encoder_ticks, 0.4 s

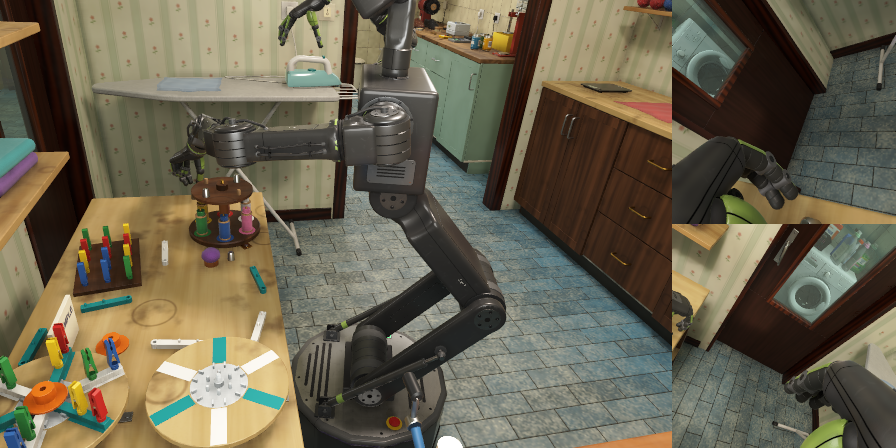R joints 46 110 4 115 113 -92 24, 287 -400 1207, 0 0 -100, 100 0 0, 96, tips 15 -12 123, 21 106 124, 4 106 125, -13 107 122, -28 104 102. L joints 81 -2 -97 62 61 -50 42, 574 -136 832, 0 0 -100, -84 55 0, 29, tips 15 -25 124, 24 -69 125, 6 -69 125, -10 -40 66, -21 -39 59. Torso joints 373. Base. Camera 106 1141 1437, 2 -87 -49, -100 -6 5
2566,3302,2088,3354,3337,996,2325,96,15,-12,123,21,106,124,4,106,125,-13,107,122,-28,104,102,2974,2024,942,2750,2745,1484,2531,29,15,-25,124,24,-69,125,6,-69,125,-10,-40,66,-21,-39,59,373,0,0,2048

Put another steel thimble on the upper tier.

2562,3304,2091,3352,3339,997,2324,96,15,-12,123,21,106,124,4,106,125,-13,107,122,-28,104,102,2935,2024,973,2741,2703,1477,2520,29,15,-24,124,24,-69,125,6,-70,125,-10,-40,66,-21,-39,59,372,0,0,2048
